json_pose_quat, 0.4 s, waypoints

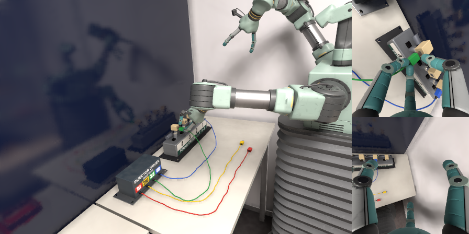R 471 -114 564, 65 -35 -68, -45 -89 3, 142, tips 0 -82 147, 71 41 147, -71 41 147. L 639 177 164, 66 11 -75, 74 11 67, 22, tips 0 35 147, 9 -6 149, -8 -6 148. Base. Camera -29 975 630, 63 -69 -36, -76 -64 -11
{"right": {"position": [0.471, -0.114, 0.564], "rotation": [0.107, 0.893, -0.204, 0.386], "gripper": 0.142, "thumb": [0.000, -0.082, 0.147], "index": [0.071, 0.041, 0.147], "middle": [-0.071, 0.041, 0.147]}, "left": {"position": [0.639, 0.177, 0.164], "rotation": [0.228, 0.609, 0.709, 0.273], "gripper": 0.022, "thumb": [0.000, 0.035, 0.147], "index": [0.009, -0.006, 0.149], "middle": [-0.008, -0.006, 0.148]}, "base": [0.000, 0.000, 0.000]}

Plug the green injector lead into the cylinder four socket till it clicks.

{"left": {"position": [0.645, 0.178, 0.166], "rotation": [0.233, 0.611, 0.707, 0.270], "gripper": 0.008, "thumb": [0.000, 0.036, 0.147], "index": [0.007, -0.002, 0.147], "middle": [-0.008, -0.001, 0.146]}}
